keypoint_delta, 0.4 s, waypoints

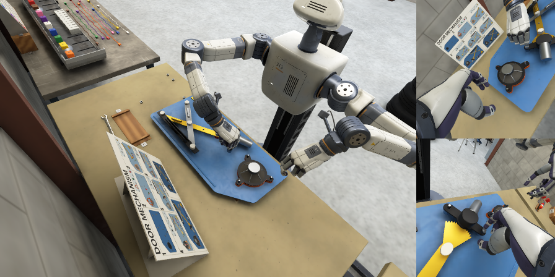R 127 759 597, 0 100 0, 94 0 -33, 16, tips 15 26 124, 15 72 126, 6 44 74, -10 40 66, -21 39 59. L 335 664 422, 0 100 1, 97 0 23, 47, tips 15 -16 124, 24 -78 125, 6 -78 125, -10 -41 66, -21 -39 60. Base. Camera 826, 5 77 63, 100 -6 0

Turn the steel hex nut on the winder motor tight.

R481501494503500499495500501t500500500i500492498m500500499r500500500l500500500 L499500501497499498505499500t500500500i500500500m500500500r500500500l500500500 B500500500
